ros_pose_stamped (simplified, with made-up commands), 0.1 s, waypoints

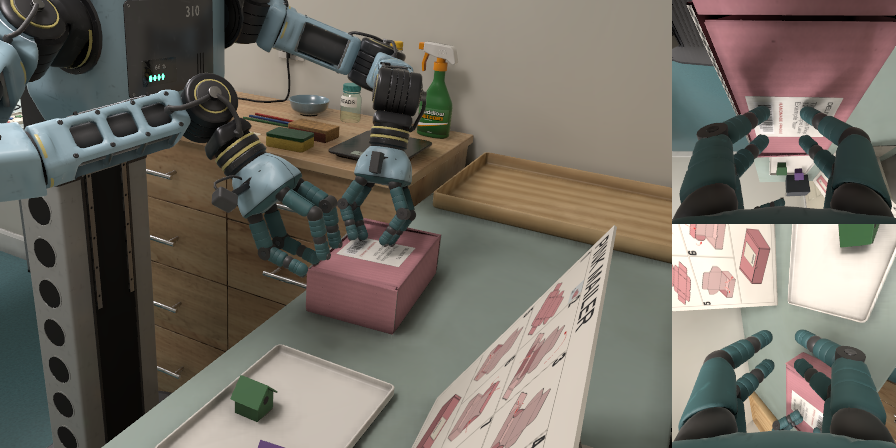R 492 -174 952, 70 8 -71, -70 -7 -71, 23, tips 18 -19 131, 19 19 131, -19 19 131, -19 -19 131. L 466 44 891, 8 -36 -93, 99 10 4, 30, tips 18 24 131, 19 -22 130, -19 -25 131, -19 25 131. Base. Camera 875 -834 1313, -44 81 -39, 87 49 5
right_pose: {position: {x: 0.4922, y: -0.1739, z: 0.9519}, orientation: {x: -0.685, y: 0.620, z: -0.255, w: 0.286}}
right_gripper: {position: 0.0226}
right_thumb: {thumb_x: 0.0184, thumb_y: -0.0195, thumb_z: 0.1313}
right_index: {index_x: 0.0186, index_y: 0.0193, index_z: 0.1315}
right_middle: {middle_x: -0.0186, middle_y: 0.0194, middle_z: 0.1313}
right_ring: {ring_x: -0.0186, ring_y: -0.0191, ring_z: 0.1307}
left_pose: {position: {x: 0.4658, y: 0.0445, z: 0.8906}, orientation: {x: 0.661, y: 0.726, z: -0.111, w: 0.154}}
left_gripper: {position: 0.0302}
left_thumb: {thumb_x: 0.0183, thumb_y: 0.0242, thumb_z: 0.1309}
left_index: {index_x: 0.0186, index_y: -0.0222, index_z: 0.1305}
left_middle: {middle_x: -0.0186, middle_y: -0.0253, middle_z: 0.1313}
left_ring: {ring_x: -0.0186, ring_y: 0.0253, ring_z: 0.1310}
base: {forward: 0.0000, left: 0.0000, turn_left: 0.000}

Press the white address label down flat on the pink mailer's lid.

right_pose: {position: {x: 0.4921, y: -0.1734, z: 0.9520}, orientation: {x: -0.685, y: 0.620, z: -0.255, w: 0.286}}
right_gripper: {position: 0.0229}
right_index: {index_x: 0.0186, index_y: 0.0192, index_z: 0.1315}
right_ring: {ring_x: -0.0186, ring_y: -0.0198, ring_z: 0.1307}
left_pose: {position: {x: 0.4659, y: 0.0441, z: 0.8901}, orientation: {x: 0.662, y: 0.724, z: -0.116, w: 0.153}}
left_gripper: {position: 0.0397}
left_thumb: {thumb_x: 0.0182, thumb_y: 0.0253, thumb_z: 0.1314}
left_index: {index_x: 0.0186, index_y: -0.0293, index_z: 0.1315}
left_middle: {middle_x: -0.0186, middle_y: -0.0254, middle_z: 0.1315}
left_ring: {ring_x: -0.0186, ring_y: 0.0250, ring_z: 0.1313}
base: {forward: -0.0001, left: 0.0002, turn_left: 0.001}
